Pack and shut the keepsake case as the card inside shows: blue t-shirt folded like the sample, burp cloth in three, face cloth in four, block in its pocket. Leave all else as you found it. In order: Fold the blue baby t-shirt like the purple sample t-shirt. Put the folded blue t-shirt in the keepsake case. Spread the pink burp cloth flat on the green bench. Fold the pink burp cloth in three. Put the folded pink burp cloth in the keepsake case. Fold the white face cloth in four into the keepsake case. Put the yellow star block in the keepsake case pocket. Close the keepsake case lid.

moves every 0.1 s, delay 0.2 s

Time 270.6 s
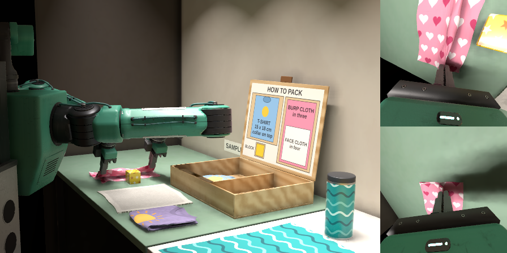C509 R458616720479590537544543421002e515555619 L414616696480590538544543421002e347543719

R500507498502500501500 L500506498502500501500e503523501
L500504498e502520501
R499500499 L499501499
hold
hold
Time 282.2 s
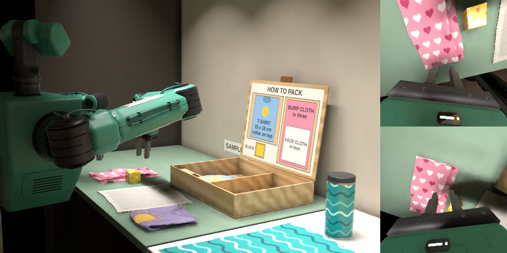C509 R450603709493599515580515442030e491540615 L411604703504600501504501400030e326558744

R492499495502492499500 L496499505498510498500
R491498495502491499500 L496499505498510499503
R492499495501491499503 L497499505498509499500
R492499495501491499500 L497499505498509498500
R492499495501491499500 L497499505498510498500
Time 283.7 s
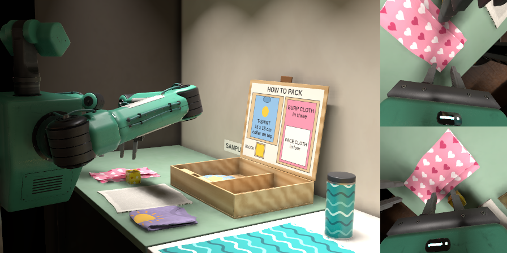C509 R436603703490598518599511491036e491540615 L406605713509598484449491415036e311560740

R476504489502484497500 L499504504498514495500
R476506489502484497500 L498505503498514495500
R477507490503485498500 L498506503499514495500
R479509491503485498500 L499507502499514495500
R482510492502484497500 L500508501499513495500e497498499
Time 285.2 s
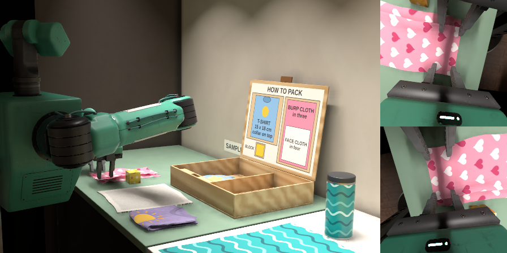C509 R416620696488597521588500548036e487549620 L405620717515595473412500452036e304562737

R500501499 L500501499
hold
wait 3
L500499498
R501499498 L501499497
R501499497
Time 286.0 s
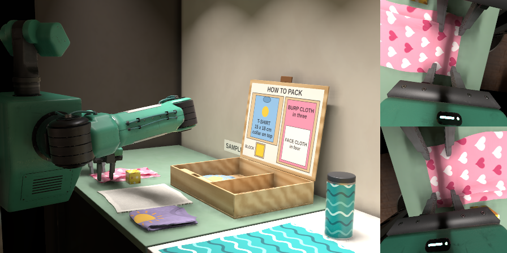C509 R416622695488597521588500548036e487550620 L405622717515595473412500452036e304562737

L501498498
hold
hold
R500499500
R501499501 L500500500
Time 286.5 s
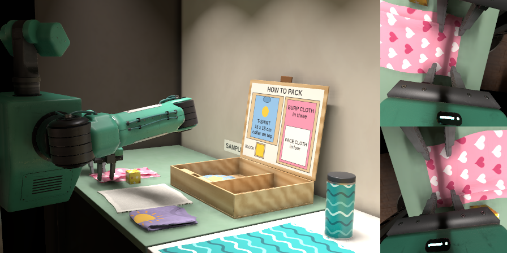C509 R416622695488597521588500548036e488550620 L406622717515595473412500452036e305563737

R501500501
L500500499
R500501499
R500502499 L500500499
L500500499
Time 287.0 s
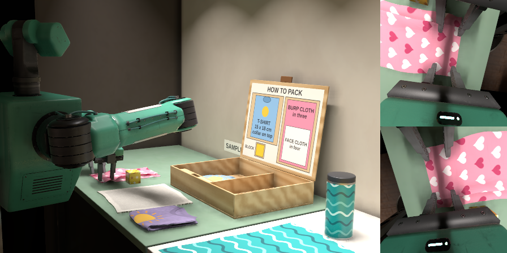C509 R416622696488597521588500548036e488550620 L406622717515595473412500452036e305563737

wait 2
L500500499
hold
L500501499
hold
L500501499500501500497
L500501499500501500490
L500501499500500500497
L500501499501500500509
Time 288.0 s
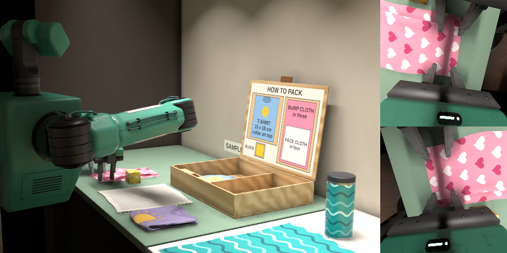C509 R416622696488597521588500548036e488551620 L406623717515595472412500452028e305563738

hold
hold
hold
R500502499500500500493 L499501499500500500494
hold
hold
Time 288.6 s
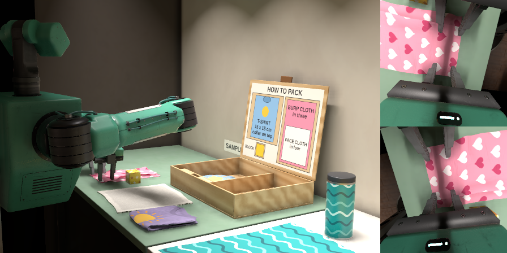C509 R416622696488597521588500548036e488551620 L406623717515595473412500452036e305563738

hold
R501502499500500499494 L500501499500500500494
hold
hold
hold
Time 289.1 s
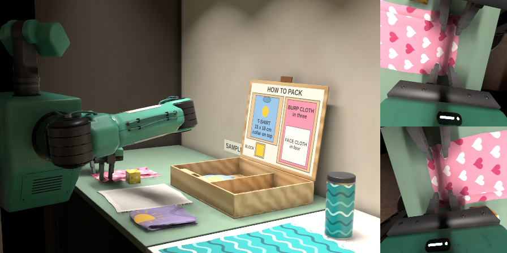C509 R416622696488597521588501548024e488551620 L406623717515595473412500452024e305563738

R501502499500500500493 L500501499500500500493
hold
hold
hold
R501502499501500499494 L500501499500500500494
hold
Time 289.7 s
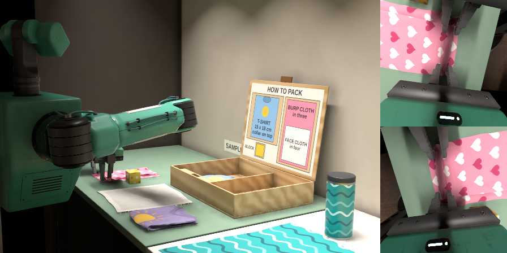C509 R416622696488597521588501548018e488551620 L406623717515595472412500452018e305563738

hold
hold
R501502499500500500496 L500501498501500500496
hold
R501502499500500500497
hold
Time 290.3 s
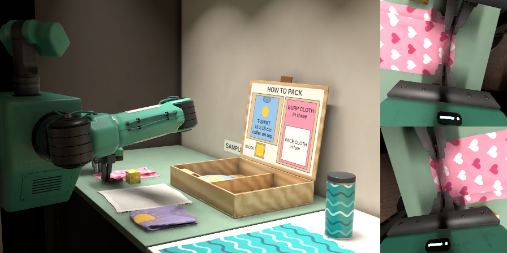C509 R416622696488597522588500548007e488551620 L406623717515595473412500452008e305563738

hold
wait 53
R503494501500501498500 L502493500500500498500
R505486502501501496500 L504485502501500497500
R505479502502500496500 L505479502502500496495
R506477502502499497500 L506477502502500496500
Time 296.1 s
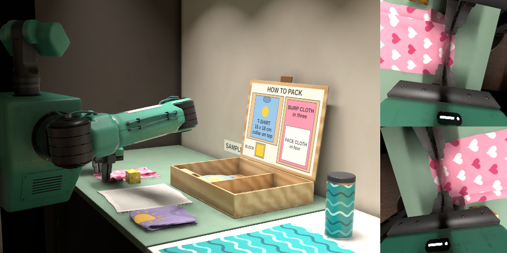C509 R416622696488597521588500548004e488550620 L406622717515595473412500452007e305563738

R508477503502500497500e499483498 L507477503502500497500
R509477504502500496500 L509477504502500497500
R510476505503500496500 L511476505503500496500
R511475506503500496500 L511475506503500496500
R513474507503500495500 L513473506503500496500
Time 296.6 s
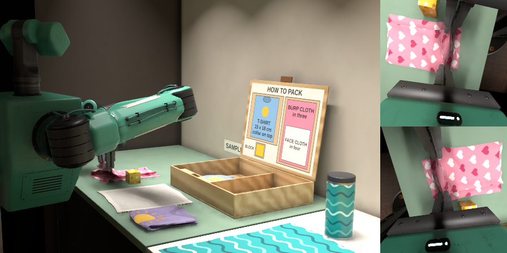C509 R420611698495597524588493547004e487541619 L409611719521595476412507452003e305561738

R515473507502500495500 L515473507502500495500
R516472508502500495500 L516473508502500495500
R516471509503500496500 L516472508503500495500
R516471508503500496500e500495498 L516471508503500495500e512493504
R515471507503500495500e497485496 L516471508503500495500
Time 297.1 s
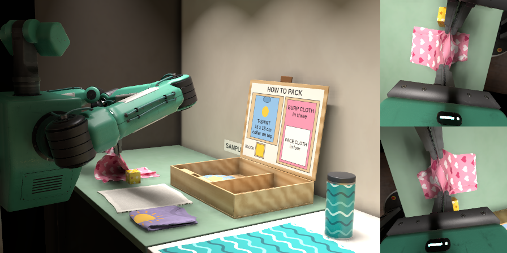C509 R428596702504596529586482547004e487532617 L418596724530593480413518453002e310559739

R515471507503500495500e495480496 L515471507503500496500
R514470506503500496500e496483496 L514470506502500496500
R514470506502500496500 L514470506502500496500
R515469506502500496500 L515470505503500496500
R515469505503500496500 L515469505503499496500
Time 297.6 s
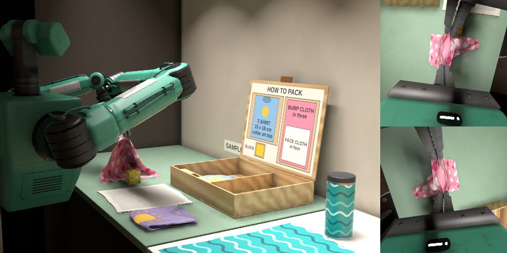C509 R437580707511593534585473546004e486523614 L426580728537592485415527454002e316555742

R515469504503500496500 L515468505502500496500
R515468505502500496500 L514468504502500496500
R514468505502500496500 L514468504503500496500
R514467504503501495500 L515467504503500495500e515488502
R514469503503501496500 L514470504502500496500
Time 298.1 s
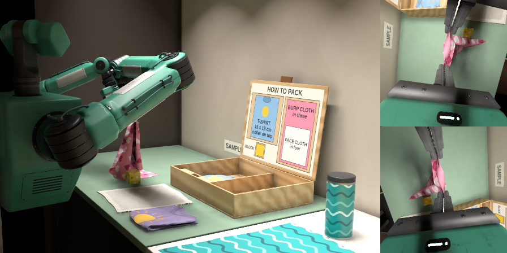C509 R445563711518591537582465545004e484516611 L434563732544589488418535455002e325551744

R508480501502500498500 L508481501
L502493500501500499500
R500499499500500499500 L500498499
hold
hold
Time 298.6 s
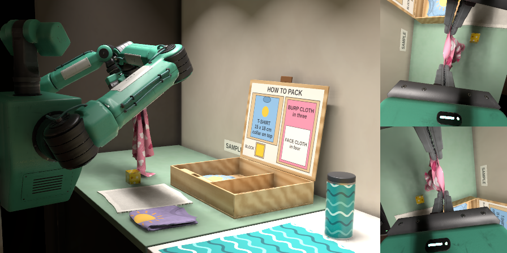C509 R450552712523589540581460543004e482511609 L440552733548587491419540456002e331547744

hold
L500500498
R500500498 L500500498
hold
hold
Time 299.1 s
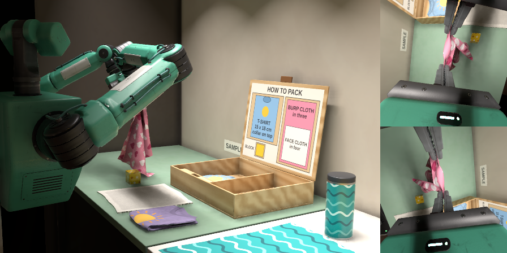C509 R450552712523589540580459543004e482511609 L440552734549587491420541457002e331547744

hold
hold
hold
hold
hold
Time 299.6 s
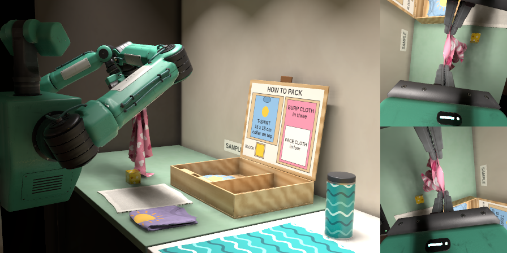C509 R450552712523589540580459543004e482511609 L440552734549587491420541457002e331547744

hold
hold
hold
hold
hold
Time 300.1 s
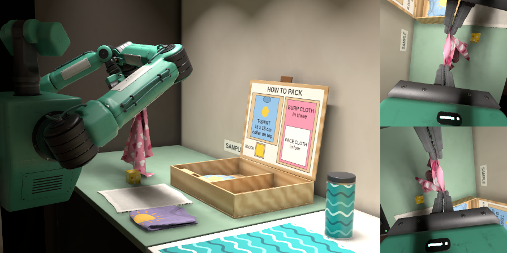C509 R450552712523589540580459543004e482511609 L440552734549587491420541457002e331547744

hold
hold
hold
hold
hold
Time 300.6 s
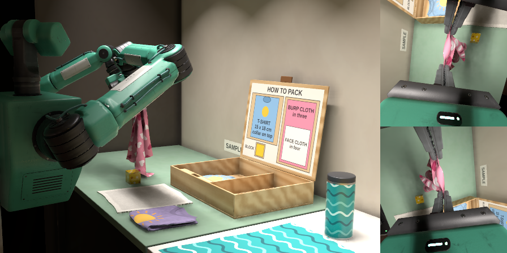C509 R450552712523589540580459543004e482511609 L440552734549587491420541457002e331547744

hold
hold
hold
hold
hold
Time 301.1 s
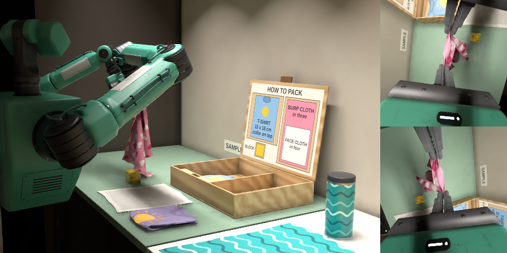C509 R450552712523589540580459543004e482511609 L440552734549587491420541457002e331547744

hold
hold
hold
hold
hold
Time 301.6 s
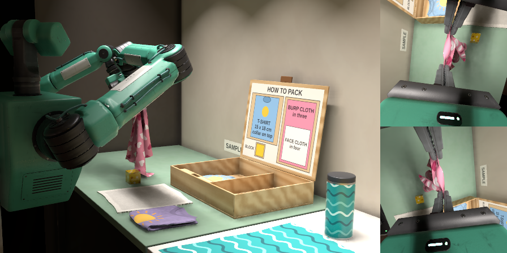C509 R450552712523589540580459543004e482511609 L440552734549587491420541457002e331547744

hold
hold
hold
hold
hold
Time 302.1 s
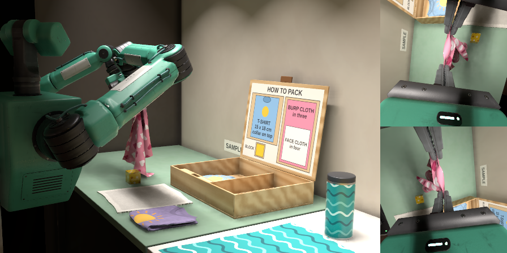C509 R450552712523589540580459543004e482511609 L440552734549587491420541457002e331547744

hold
hold
hold
hold
hold
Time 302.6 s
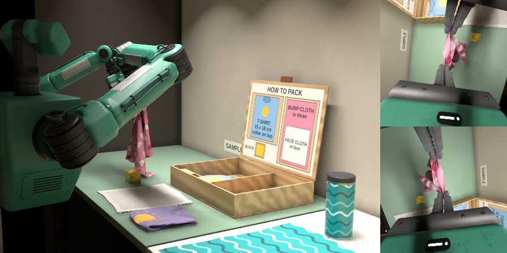C509 R450552712523589540580459543004e482511609 L440552734549587491420541457002e331547744

hold
hold
hold
hold
R500499498 L501499498
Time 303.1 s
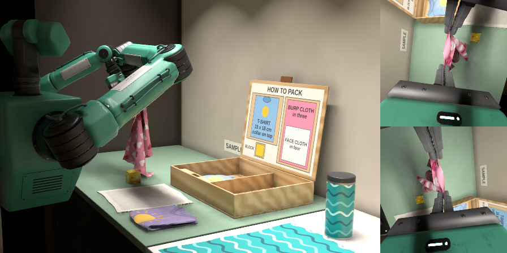C509 R450552712523589540580459543004e482511609 L440552734549587491420541457002e331547744

R502499496 L503499497 B500500502
R505499495500501500500 L505499495500501500500 B500500505
R507499493500502500500 L508498494500502500500 B500500508
R509499492500502500500 L511498493500502500500 B500500511
R511498491500502500500 L513499492500502499500 B501500513
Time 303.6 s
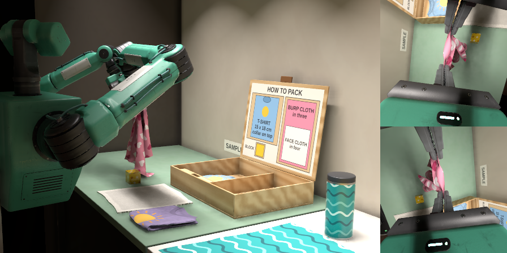C509 R451552712523589540580459543004e483511609 L440552733549587491420540457002e331547744

R514499489500503500500 L515499490500503499500 B501501515
R515499488500504500500 L518499489500504500500 B500501517
R516499487500504500500 L519499488500504500500 B500500519
R517498485500504500500 L520498487501504500500 B501500521
R520499484500505500500 L522498487501504500500e522495501 B501500522
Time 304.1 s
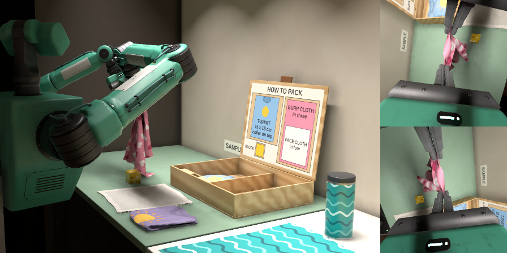C509 R451552712523589540581460543004e486510611 L440552733549587491419540457002e331546743

R520500485500505500500 L523500487500504500500e522496501 B500501522
R519499485500505500500 L523499486500505499500e523497501 B500501522
R518498484500504500500 L522498486500505499500 B501500522
R519499485500504500500 L522498486500504500500 B501500523
R521499485500505500500 L523499486500504500500 B501500522
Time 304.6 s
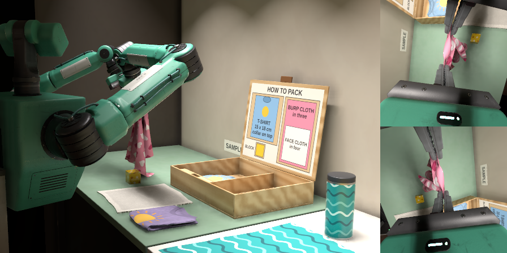C509 R451552712523589540581460543004e490510614 L440552733549587491419541457002e330544741

R519499486500505500500 L521499487500504500500 B500501521
R516499486500504500500 L519499489500504499500 B500501520
R515499487500503499500 L518499489501504499500 B500500518
R513499489500503499500 L516499490501503500500 B501500516
R513499490500503500500 L515499490500503500500 B501500514
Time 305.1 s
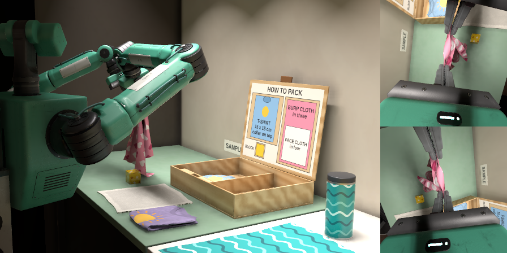C509 R451552712523589540581460543004e495510617 L440552733549587491420541456002e329543739

R510499492500502500500 L512499493 B500500511
R507499494500502500500 L509499494500502500500e509498500 B500500509
R505498494 L505498495e508497500 B500500506
L503498497e506499500 B500500503
Le504501500
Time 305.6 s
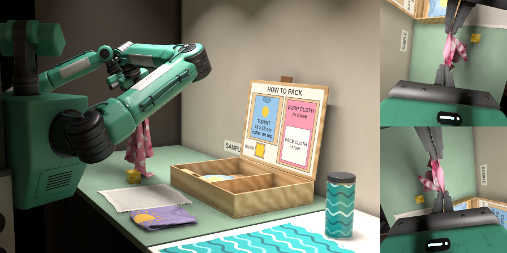C509 R451552712523589540581459543004e497510619 L440552733549587491420541457002e328543737

hold
hold
hold
hold
hold
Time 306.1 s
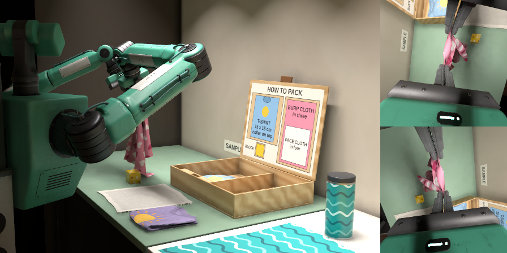C509 R451552712523589540580460544004e497510619 L440552733549587491420541457002e329542737

hold
hold
hold
R513504502 L513504502
R526509505 L525509505
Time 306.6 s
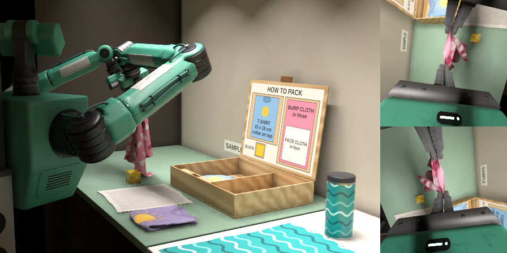C509 R451552712523589540580459543004e497510619 L440552733549587491420541457002e329542737

R529513505 L528513505
R522514503 L522514504
R514514502 L514514502
R509515501 L509515501
R506516501 L506517500
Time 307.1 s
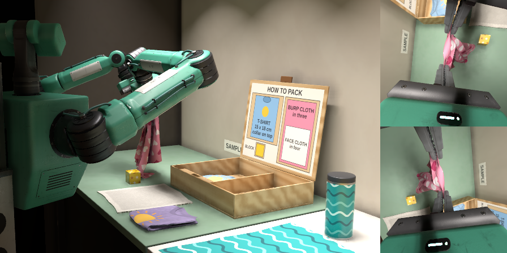C509 R462558715523589540581460543004e502515617 L452558736548587491419540457002e337544737

R503518500 L503518500
R497521498500500501500 L497520498500500501500e495507501
R491522496499500502500 L489523496499500502500
R482525494499500503500 L482524494499500503500
R476527493499500503500 L477526493498500503500
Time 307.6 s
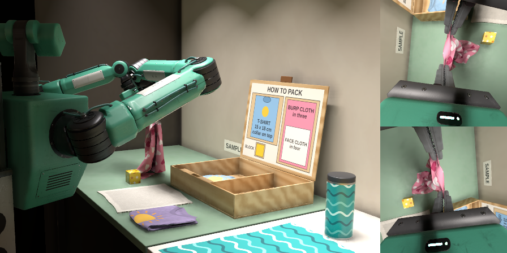C509 R464569715522589539581460543004e505520617 L453569736548587491419540457002e338549737

R475526492498499503500 L474527493498500503500
R475525492498499503500 L474526493498500503500
R477524492498500503500e495509511 L477524492498500503500
R479523493498500504500e495510511 L479522492498500504500
R480521493498500504500e496511510 L480520492498500504500
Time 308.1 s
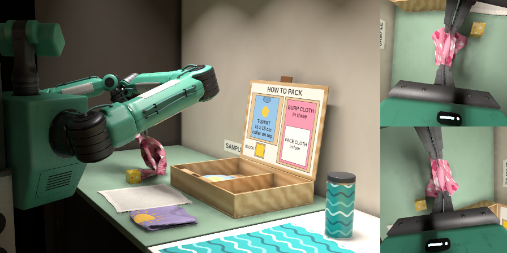C509 R452582712518591537582466545004e504526622 L441582733544589488418535455002e327556738

R481520492498500504500 L481519493498500504500
R480519492498500504500 L481519493498500504500
R480518492498500504500 L481519492498500505500
R481518492498500504500 L481518492498500505500e488505498
R483518493498500504500 L482518492498500504500e488504498
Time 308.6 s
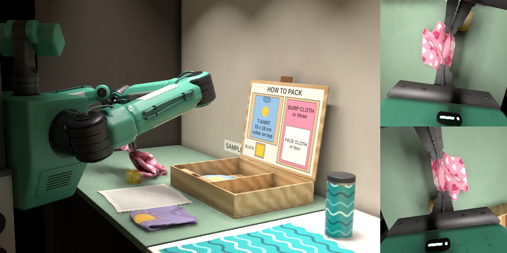C509 R441594709511594533585474546004e502531627 L430594730538591485416527454002e318561737

R483518493498500504500 L483517492498500504500e490504498
R484518492498500504500 L484517493498500504500
R485515492499500504500 L484515493498501504500
R484516492498500504500 L484516493498500504500
R485515493498500503500 L485515493498500504500
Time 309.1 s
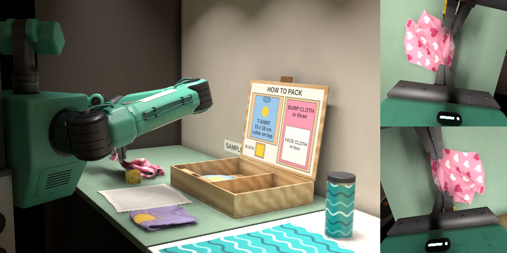C509 R431604706504595530586482547004e500537632 L420604727530594482414519453002e311563736

R486514493498500503500 L486514493498500503500
R486512493498500504500 L487513493498500503500
R487511493498500504500 L487511493498500504500
R489510493499500504500 L488510493498500504500
R489509493499500503500 L489508493498500504500
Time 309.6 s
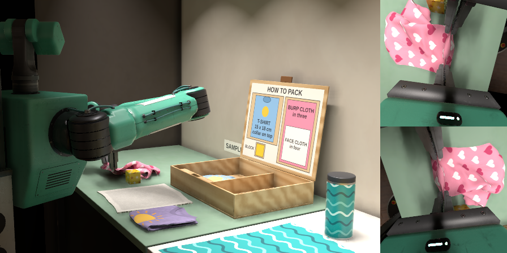C509 R422614702497597525588490547004e498543635 L411614723523595477413510453002e306566735

R490508493498500503500 L490507493498500504500
R490507493498500504500 L490507494498500503500
R491506494498500504500 L491506494498500503500
R492504495498500503500 L492504494499500503500
R495502496 L495502496
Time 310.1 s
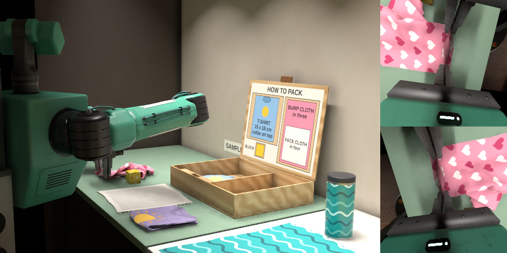C509 R416619699491597522588498547004e497548636 L405619720517595474412503452002e303568734

L498500498500500501500
hold
hold
hold
hold
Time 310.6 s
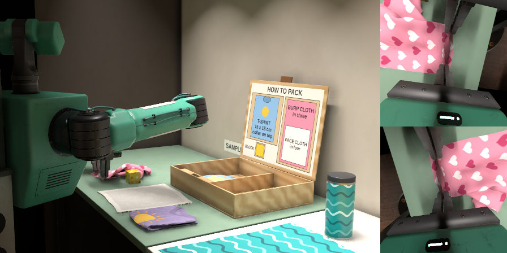C509 R415620698489597521588500548004e497550637 L404620719515595473412500452002e302568734

R500499500 L500499500
hold
R499499499
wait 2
R500500499 L500503498
R500502498 L500507499
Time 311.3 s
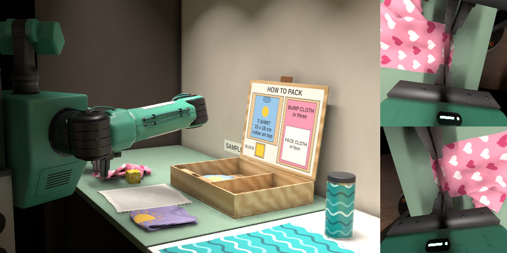C509 R414620698489597521588500548004e497550637 L404620720515595473412500452002e302568734

R500502498 L500507499
R500501498500500500510 L500504499500500500517
R500501498500500500509
hold
R500499499
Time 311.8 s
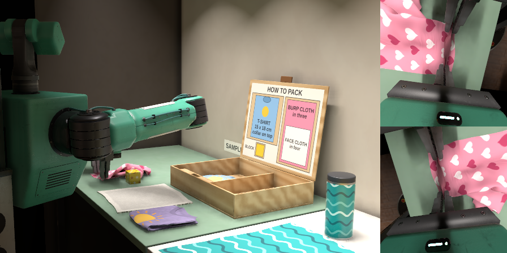C509 R414621698489597521588500547014e497550637 L404623720515595473412500452010e302569734

hold
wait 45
R500499499500500500513 L500499499500500500519
hold
hold
hold
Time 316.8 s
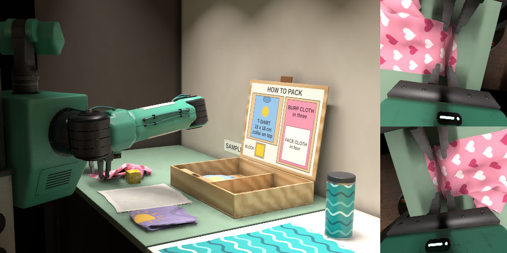C509 R414621698489597521588500548014e497551637 L403623720515595473412500452019e302569734

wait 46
R501498499 L500498499
R501492499 L500493499e500495501
R502484499501500500504 L499485499e499493501
R502475500 L499475499e499491501
R502470500 L498471499e499490501
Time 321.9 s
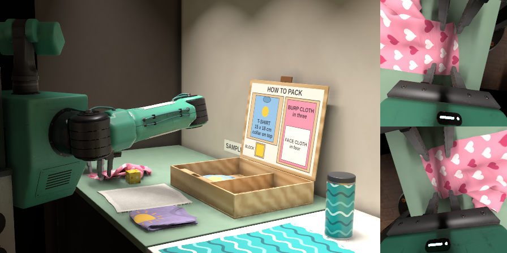C509 R414619698489597521588500548026e497550637 L403621720515595473412500452038e302568734

R502479500 L499480499e500493501
hold
hold
R500499499
L500499499
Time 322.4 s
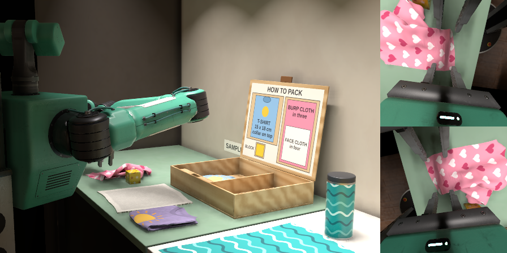C509 R415609699489597522588499548030e498545635 L403612720515595473412500452038e302564734

hold
hold
R506497503500496499500 L499497499501496501500
R511495507500493498500 L499496499501492501500
R513494508500492497500 L499496499501491501500
R513494508500491496500 L499496499501491502500
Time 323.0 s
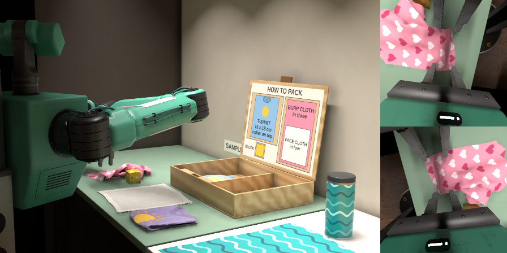C509 R416609700489597521587499550030e498545635 L403612720515595473413500450038e302564734

R513494508500491496500 L499495498501491502500
R512494509500492497503 L499495498501491501500
R512494508500492497500 L499496499501490501500
R512494508500492496500 L499496500501490502500
R511495508500492496500 L499496499501491502500
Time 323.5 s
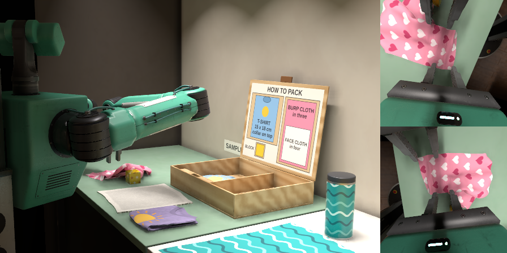C509 R423606705492598519577494563030e498543635 L402610720517596478423498436038e300563733

R510495508500492497500 L499496498501491502500
R510495508500492497500 L499496499501491501500
R510495507500491496500 L499496499501491501500
R509496507500491496500 L499497499501491502500
R509496507500492497500 L499497499501491502500e502494501
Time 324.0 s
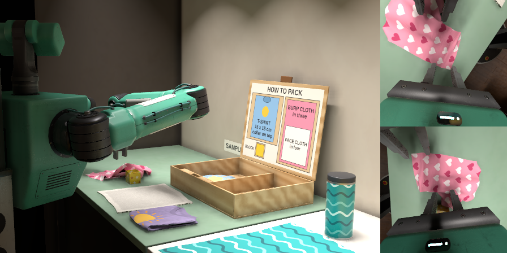C509 R429604710495598518566490574033e497542635 L401608720517597482436498423038e299562733

R509496507500492497500e496497503 L499497498501490502500
R508496507500492496503e496494503 L499497498501490501500e500498501
R506496507501492496500e496496503 L499497499501491501500
R505499506500491497500 L499499499501491502497
R507498507500491497500 L500497499501491502500
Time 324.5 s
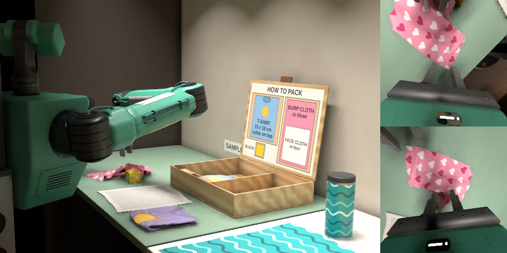C509 R434602714499599517552486584036e496540636 L401607720517598487452497413038e299559733

R507498506500491496500 L500498498501490501500
R507498508499489495500 L499498498501488500500
R507499512498486495500 L499498499501486499500
R508500514497484494500 L499498500501484499500
R508500513497484494500 L499499499500484499500
